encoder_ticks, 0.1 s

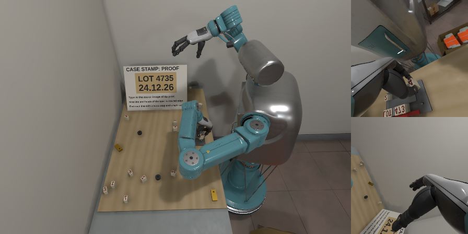R joints 149 3 -70 80 -99 94 -139, 444 67 523, 44 -12 -89, 76 58 30, 96, tips 15 -12 123, 21 106 124, 4 106 125. L joints 99 51 -84 131 115 -82 -64, 319 158 112, 14 10 -98, 79 58 17, 9, tips 15 -30 124, 15 -65 126, 7 -43 66. Torso joints 216. Base. Camera 238 813 925, 23 -66 -72, -95 -32 -1
3748,2085,1253,2960,922,3112,462,96,15,-12,123,21,106,124,4,106,125,3169,2623,1094,3538,3354,1115,1316,9,15,-30,124,15,-65,126,7,-43,66,216,0,0,2048

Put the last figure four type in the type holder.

3748,2086,1254,2961,922,3112,463,96,15,-12,123,21,106,124,4,106,125,3170,2622,1094,3539,3353,1115,1318,0,15,-35,123,16,-60,124,6,-43,66,216,8,-22,1979
